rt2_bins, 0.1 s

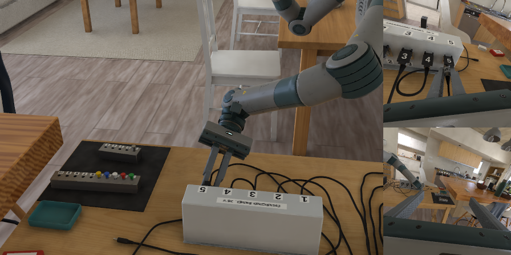R 566 -103 377, 32 95 -7, 94 -31 14, 128. L 525 729 65, 18 86 -47, 93 2 38, 17. Camera 371 1614 761, 18 -85 -50, -98 -19 -3

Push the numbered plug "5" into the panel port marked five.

0 128 128 128 128 128 128 0 128 128 128 129 122 128 255
